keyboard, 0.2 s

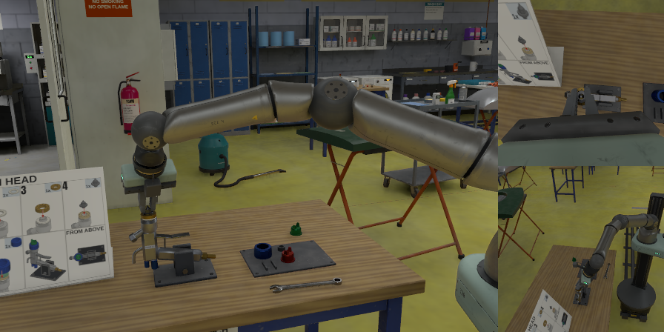R -243 347 957, -21 86 46, 91 0 41, 12. Base. Camera 1383, -1 26 97, 100 2 0

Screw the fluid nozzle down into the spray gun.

> d1 r1 s1 e10 x2
